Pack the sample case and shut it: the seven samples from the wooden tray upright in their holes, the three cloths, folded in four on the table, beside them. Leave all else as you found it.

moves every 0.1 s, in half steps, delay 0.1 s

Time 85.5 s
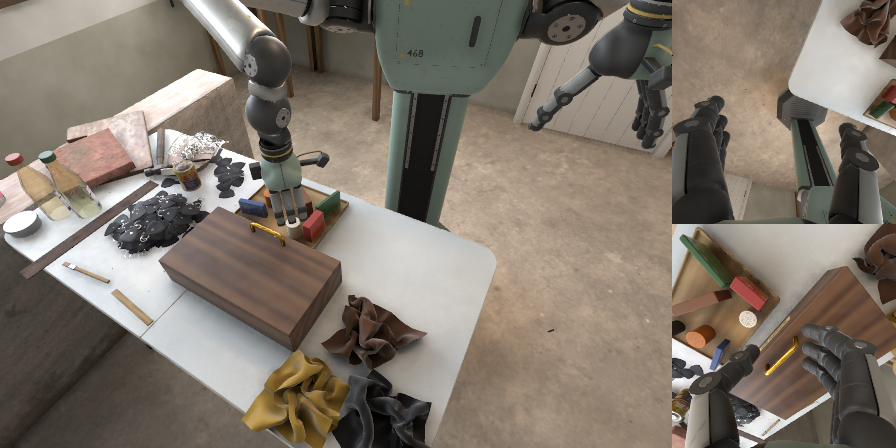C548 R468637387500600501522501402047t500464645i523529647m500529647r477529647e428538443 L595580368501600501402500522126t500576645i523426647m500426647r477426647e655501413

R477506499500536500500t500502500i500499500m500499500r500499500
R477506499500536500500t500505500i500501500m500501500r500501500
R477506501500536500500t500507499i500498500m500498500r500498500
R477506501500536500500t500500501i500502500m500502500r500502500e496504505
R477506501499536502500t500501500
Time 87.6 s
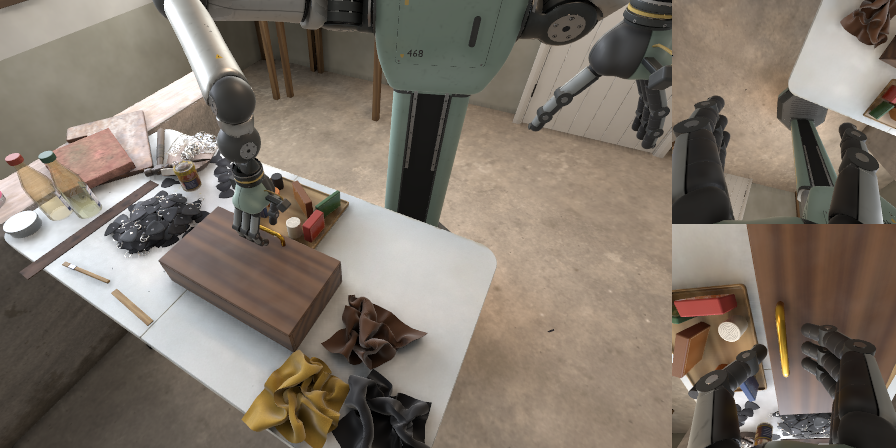C548 R452651385500600500449500414039t500471645i523528646m500528646r477528646e423550446 L595580368501600501402500522126t500576645i523426647m500426647r477426647e655501413

hold
hold
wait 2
R501496502
hold
hold
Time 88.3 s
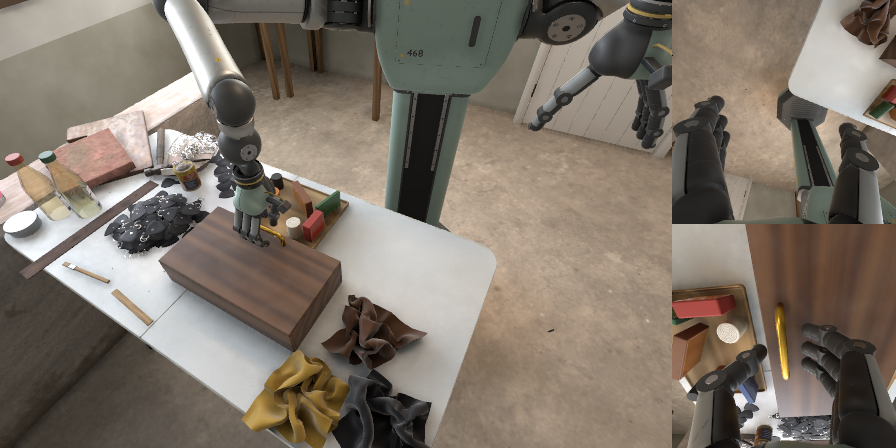C548 R453652385500600500449500414039t500471645i523528646m500528646r477528646e423550446 L595580368501600501402500522126t500576645i523426647m500426647r477426647e655501413

hold
Rt500503500i500497500m500497500r500497500
Rt500504500i500496500m500496500r500496500
Rt500504500i500496500m500496500r500496500
Rt500504500i500496500m500496500r500496500
Rt500504500i500496500m500496500r500496500
Rt500504500i500496500m500496500r500496500
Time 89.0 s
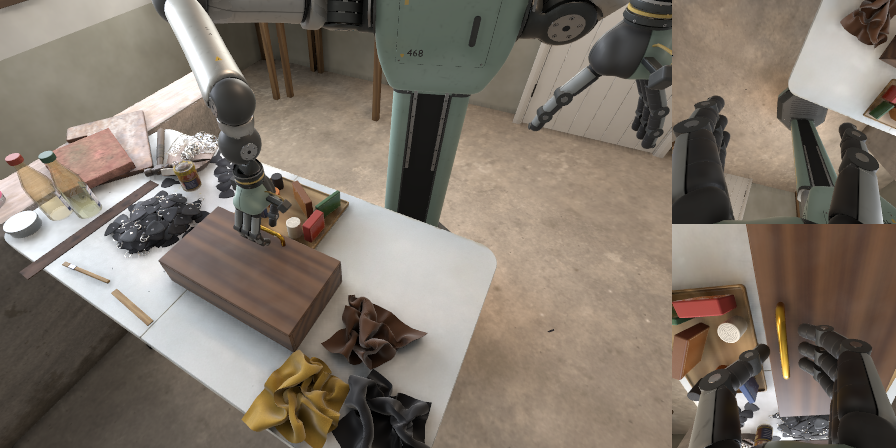C548 R453651386500600500449500414031t500475645i523524646m500524646r477524646e422550447 L595580368501600501402500522126t500576645i523426647m500426647r477426647e655501413

Rt500504500i500496500m500496500r500496500
Rt500504500i500496500m500496500r500496500
Rt500504500i500496500m500496500r500496500
Rt500504500i500496500m500496500r500496500
Rt500504500i500496500m500496500r500496500
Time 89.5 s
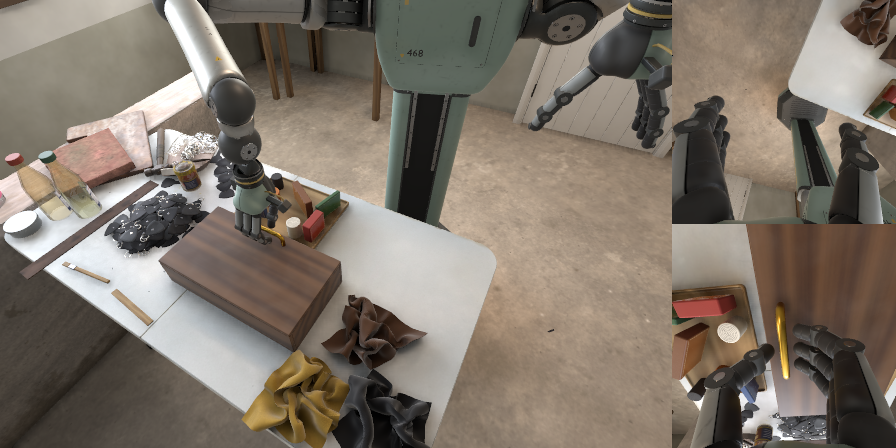C548 R453651386500600500449500414020t500480644i523518646m500518646r477518646e422550447 L595580368501600501402500522126t500576645i523426647m500426647r477426647e655501413

Rt500504500i500496500m500496500r500496500
Rt500504500i500496500m500496500r500496500
Rt500504500i500496500m500496500r500496500
Rt500504500i500496500m500496500r500496500
Rt500504500i500496500m500496500r500496500
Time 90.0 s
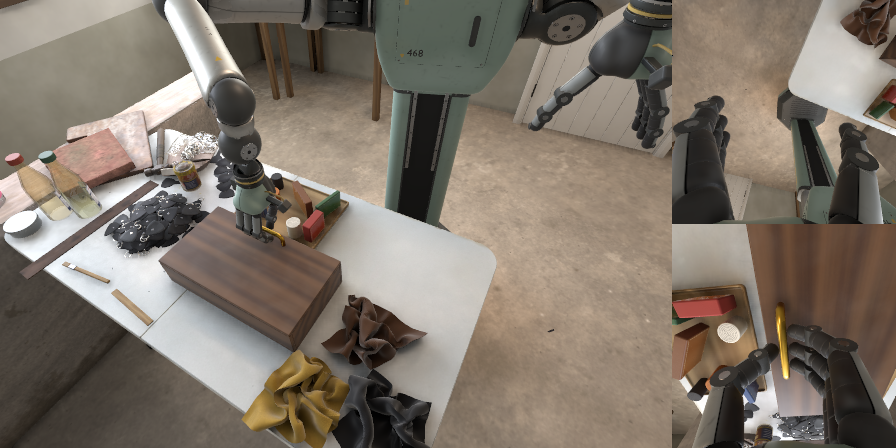C548 R453651386500600500449500414009t500485644i523513646m500513646r477513646e422550447 L595580368501600501402500522126t500576645i523426647m500426647r477426647e655501413

Rt500499500i500495500m500500501r500501500
Rt500503499i500499499m500499499r500498499
Rt500509496i500496498m500495498r500495498
Rt500515493i500494497m500493497r500492497
Rt500515493i500493497m500493497
Ri500492497m500492497r500492497
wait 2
R500490500
R500484500
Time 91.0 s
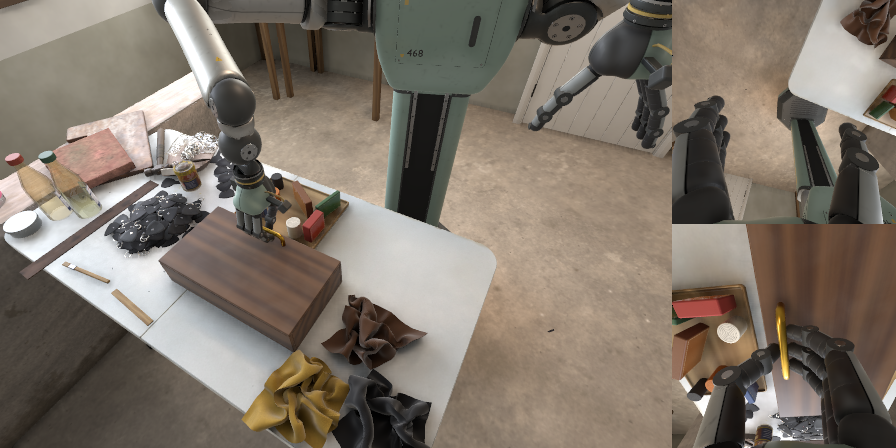C548 R453652386500600500449500414004t500488644i523510646m500510646r477511646e423550446 L595580368501600501402500522126t500576645i523426647m500426647r477426647e655501413

R499480498
R499476498502500499500
R497472495
R495470494502500499500
R494468492502500499500
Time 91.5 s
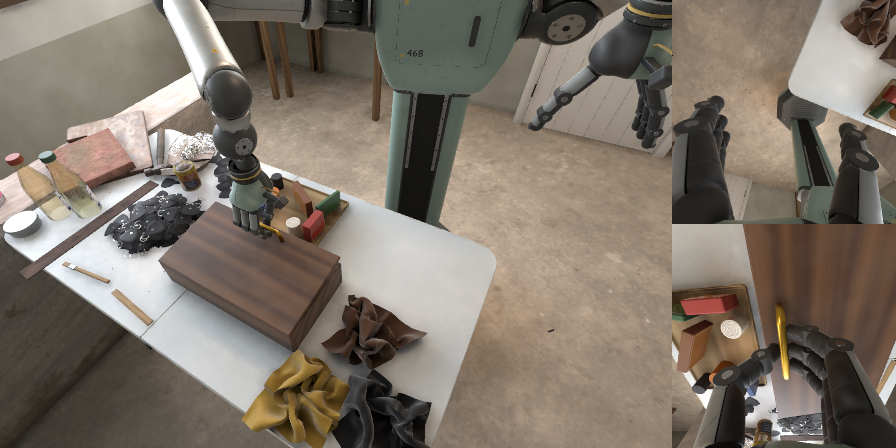C548 R452647384501600501449501414004t500488644i523510646m500510646r477511646e423549446 L595580368501600501402500522126t500576645i523426647m500426647r477426647e655501413

R493464489502500499500
R491460487502500499500
R491462487502500499500
R494476492502500499500
Rt500512495i500491496
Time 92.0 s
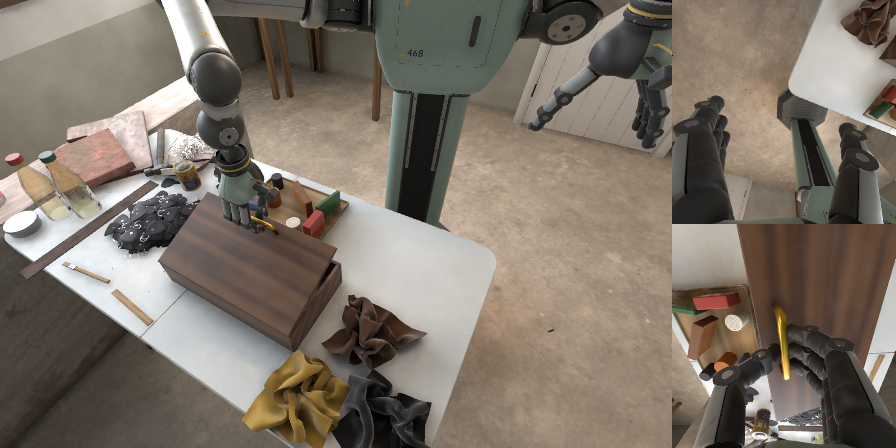C548 R450638381503600504449504414004t500489643i523511647m500511647r477511646e424545445 L595580368501600501402500522126t500576645i523426647m500426647r477426647e655501413

hold
hold
R497484495
R491472487e512480489
R487462481500500500500
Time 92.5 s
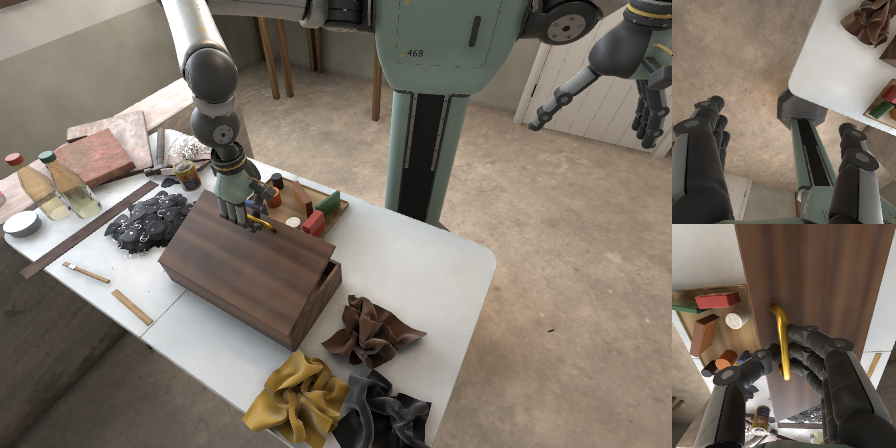C548 R449635379503600504449505414004t500489643i523510647m500511647r477511647e425544444 L595580368501600501402500522126t500576645i523426647m500426647r477426647e655501413

R484460476
R483458472502500499500e522474475
R480460469e530466471
R477460464e531470468
R477460464e529480465
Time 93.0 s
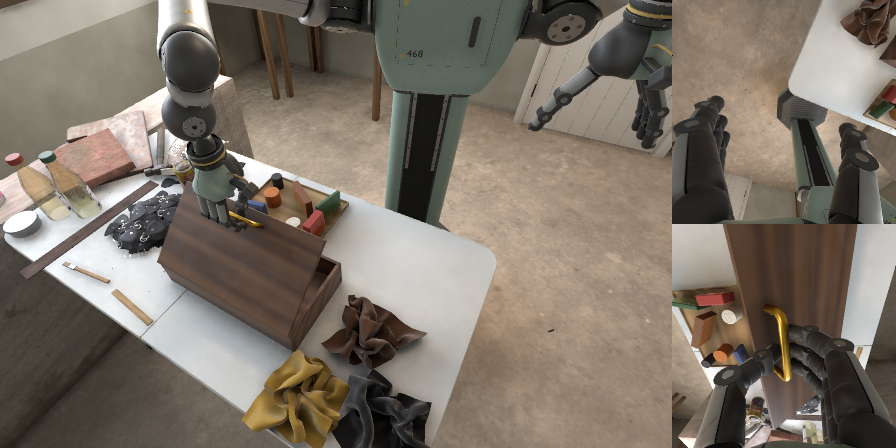C548 R444626371504600506449507414002t500490643i523510646m500510647r477510646e430537440 L594580368501600501402501522126t500576645i523426647m500426647r477426647e655501413

R476466463500500500500e531488459
R474470461t500510496i500490496r500491497e537490455
R476474461500500500500e541488454
R476476463e546486451
R481478467500500500500e546492453
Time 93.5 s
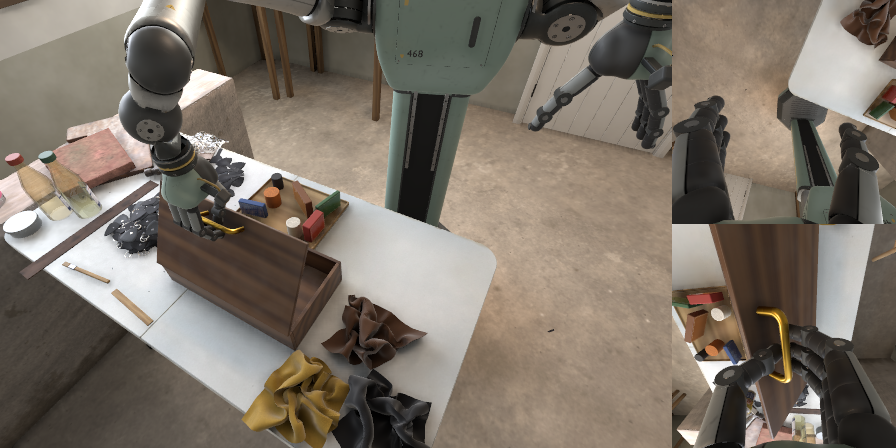C548 R437619360505600507449508415001t500491643i523510646m500510646r477509646e439533430 L594580368501600501402501522126t500576645i523426647m500426647r477426647e656501414

R483480472
R486484477500500500500
R487488479
R493490488
hold
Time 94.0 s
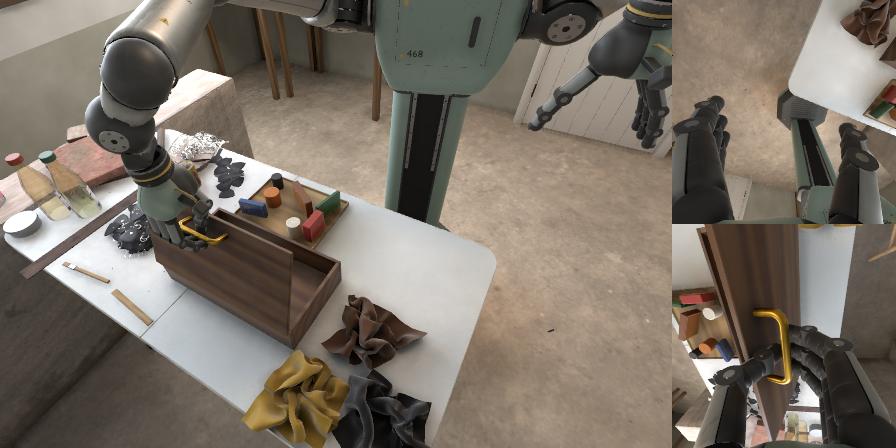C548 R432616352505600508448509415000t500491643i523509646m500509646r477509646e448533420 L594580368501600501402501522126t500576645i523426647m500426647r477426647e656501414

hold
hold
R503490503498500501500
R503496503t500507497i500494497m500496498r500495497
R502496501t500502499i500498499m500499499r500498499
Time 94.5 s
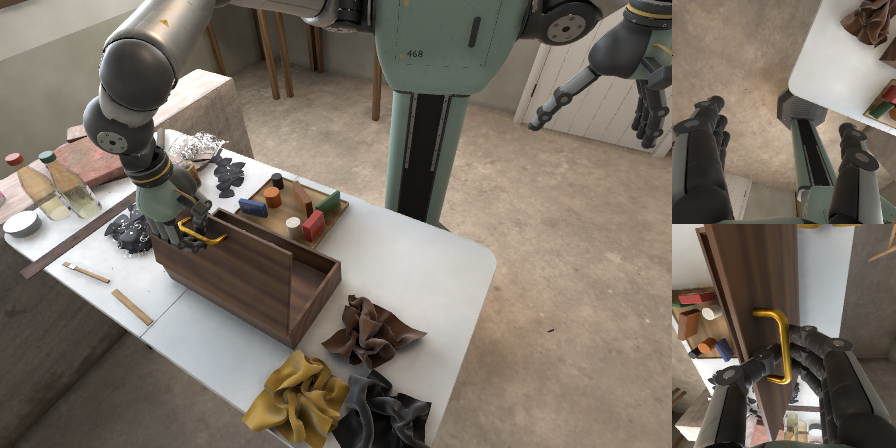C548 R432616352505600507448509415000t500491644i523509646m500509646r477509646e449534419 L594580368501600501402500522126t500576645i523426647m500426647r477426647e656501414

R501494498t500499500i500501500m500501500r500501500
R499490498
R500490500r500501500
R500494500t500500499i500500499m500500499
R498496499t500499499i500502499m500502499r500502499
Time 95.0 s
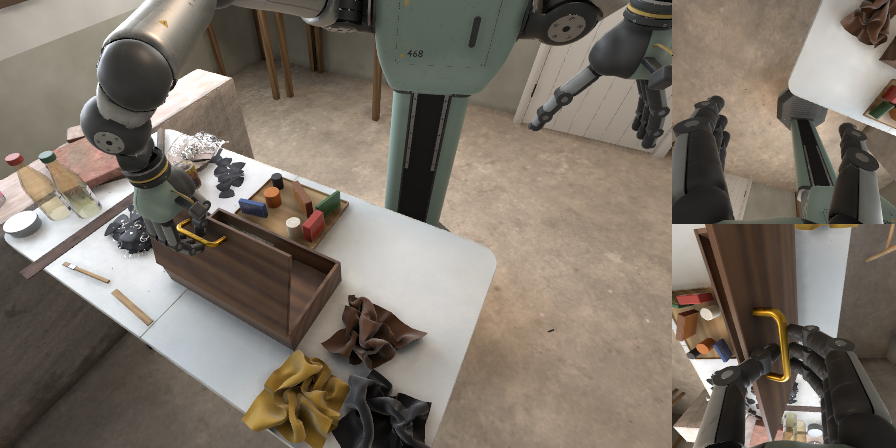C548 R432616351505600507448508415006t500487645i523511647m500511647r477511647e450534418 L595580368501600501402500522126t500576645i523426647m500426647r477426647e656501414

Rt500494499i500507499m500507499r500507499
R501498502t500489500i500512500m500512500r500511500
Rt500487500
Rt500492501i500506501m500506501
Rt500497500r500503500
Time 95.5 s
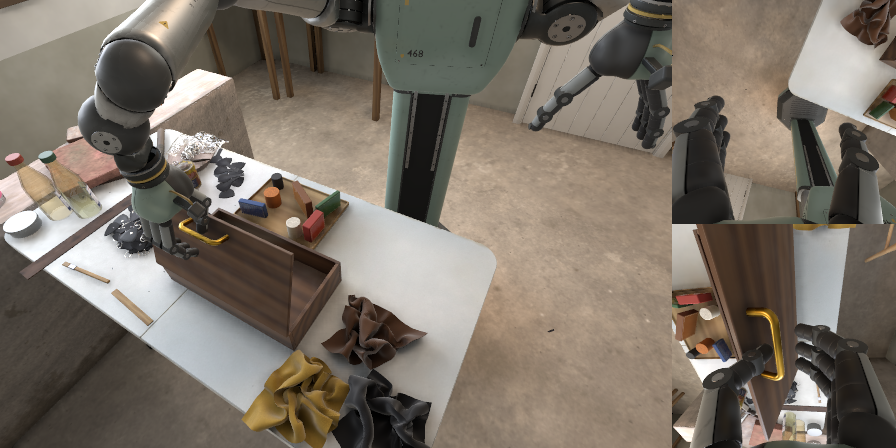C548 R432616351505600507449508415028t500476644i523522646m500522646r477521647e451534418 L595580368501600501402500522126t500576645i523426647m500426647r477426647e655501413

hold
hold
hold
hold
R501500504t500501501
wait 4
L489504503495502503500t500496500i500504500m500504500r500504500
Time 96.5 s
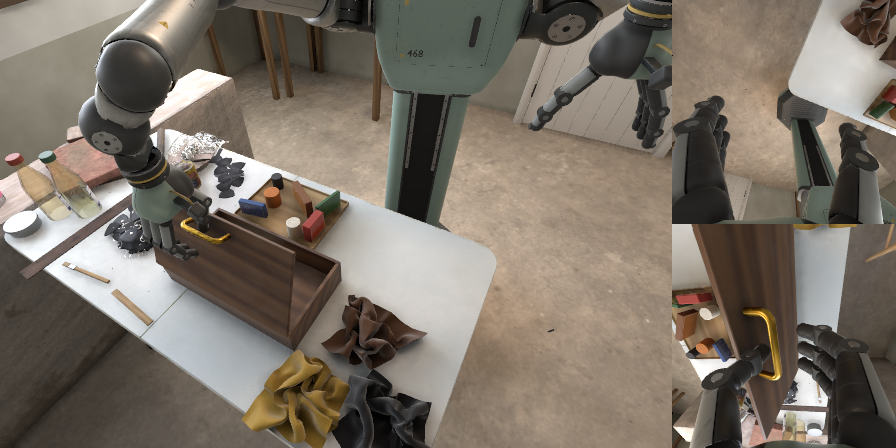C548 R432616351505600507448508415030t500475646i523523647m500523647r477523647e450534418 L595580368501600501402500522126t500576645i523426647m500426647r477426647e655501413

Rt500501499 L474512505492504506500t500495500i500505500m500505500r500505500
L461518505488506507500t500495500i500505500m500505500r500505500
L452522506484508510500t500496500i500504500m500504500r500504500e503518476
L448524507482508511500t500496500i500504500m500504500r500504500e505526468
L446526505482508511500i500504500m500504500r500504500
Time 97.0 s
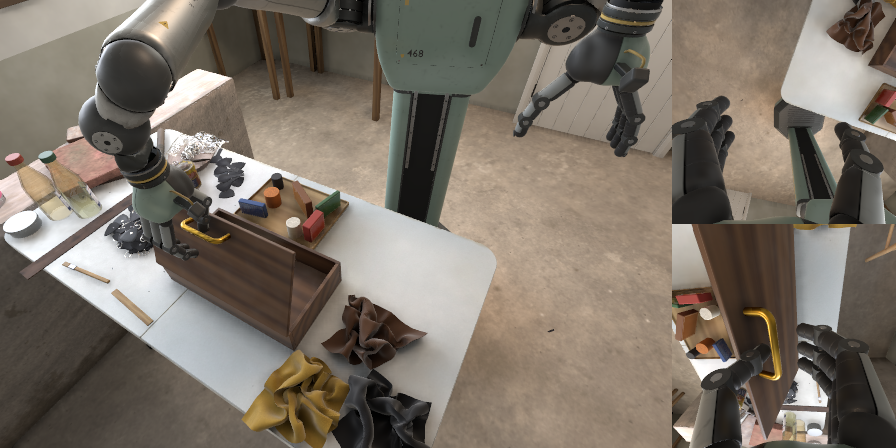C548 R432616351505600507449508415030t500475645i523523647m500523647r477523647e450534418 L586584368496600492404498526120t500570645i523432647m500432647r477432647e656503411

L446524505482508511500t500497500i500504500m500504500r500504500
L446524505484510512500t500497500i500504500m500504500r500504500
L448524507484510512500i500504500m500504500r500504500
L448524505482508511500t500497500i500504500m500504500r500504500
L448524505482508511500t500497500i500504500m500504500r500504500
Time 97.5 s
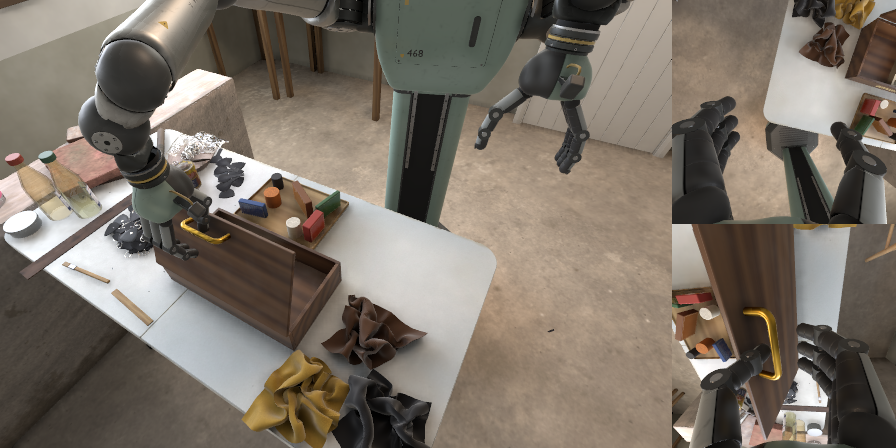C548 R432616351505600507449508415030t500475645i523523647m500523647r477523647e450534418 L571591369485596477407493535109t500565645i523439647m500439647r477439647e654506405

L448526505482508511500t500497500i500504500m500504500r500504500e471502479
L448524505484508512500t500496500i500504500m500504500r500504500e468500480
L448524505484510512500i500504500m500504500r500504500e463502478
L448526505482510511500t500496500i500504500m500504500r500504500
L448526505482508511500i500504500m500504500r500504500
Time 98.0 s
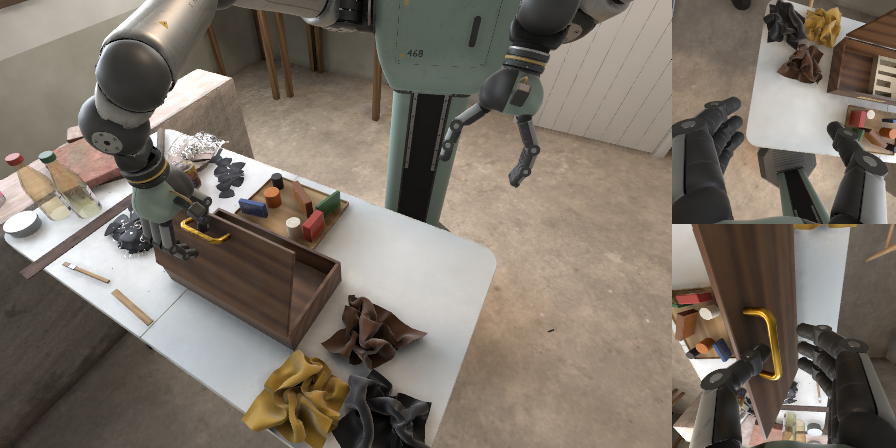C548 R431616351505600507448508415030t500475645i523523647m500523647r477523647e450534418 L556598369473589464410491543099t500561646i523444647m500444647r477444647e646506399

L446524505482508511500t500496500i500504500m500504500r500504500
L448524505482508511500t500496499i500504500m500504500r500504500
L448526505484510512500t500496499i500504500m500504500r500504500
L448526505484510512500t500496500i500505500m500505500r500505500e443514474
R503498503 L449524503482508511500t500496500i500505500m500505500r500505500
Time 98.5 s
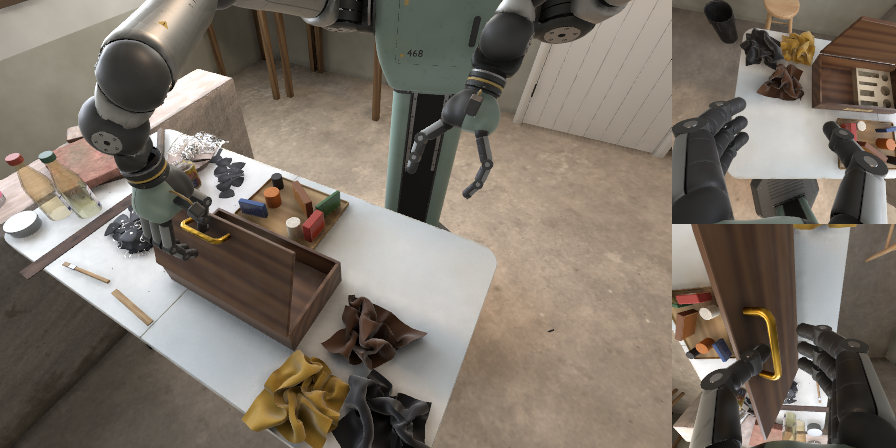C548 R431616351505600507449508415030t500475645i523523647m500523647r477523647e450534418 L541605370461579453415490552088t500555645i523450647m500450647r477450647e631508392

L449524503482508511500t500496500i500505500m500505500r500505500
L449524503482508511500t500495500i500505500m500505500r500505500
L449524503482508511500t500495500i500505500m500505500r500505500
L448524501484508512500t500495500i500505500m500505500r500505500
Rt500500499 L448524501484508512500t500495500i500505500m500505500r500505500
